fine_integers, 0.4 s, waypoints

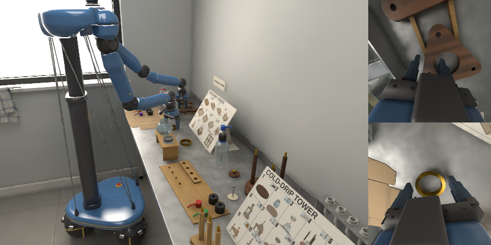R 478 -18 21, 7 5 -100, 50 -87 0, 94. L 658 295 31, 11 18 -98, 85 -52 0, 48. Base. Camera -15 -1750 824, 29 87 -40, 95 -31 1
47801,-1762,2113,-30084,-8008,-1294,9400,65828,29454,3081,-26350,-14831,-2824,4843,0,0,0

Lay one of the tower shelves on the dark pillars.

47840,-1753,2016,-30084,-8008,-1291,3783,65858,29451,3036,-26353,-14829,-2819,4843,4,-17,2
